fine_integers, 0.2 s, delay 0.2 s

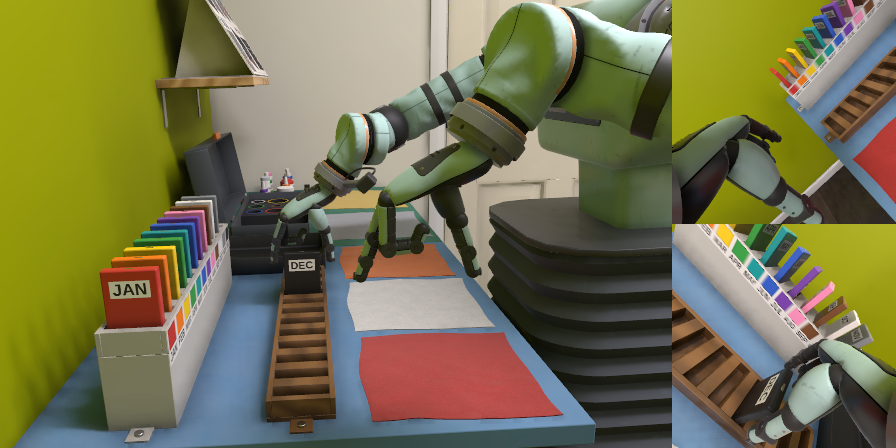R 497 7 84, 0 -1 -100, 100 -1 0, 51, tips 13 -4 104, 12 83 105, 5 36 62. L 390 370 182, 0 0 -100, -100 0 0, 61, tips 13 11 103, 13 -89 104, 5 -37 62. Base. Camera 480 829 345, -4 -97 -25, -100 5 -3
49737,710,8402,22272,22086,-42,5132,1280,-423,10448,1225,8289,10531,542,3648,6197,38997,37020,18248,-22170,22200,36,6102,1257,1052,10321,1278,-8916,10376,536,-3704,6211,0,0,0

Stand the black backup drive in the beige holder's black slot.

49676,716,8150,22278,22092,-28,4103,1288,331,10462,1294,7473,10549,543,3631,6129,39000,37048,18215,-22171,22201,37,6102,1247,1065,10351,1234,-8921,10380,537,-3704,6221,-2,2,0
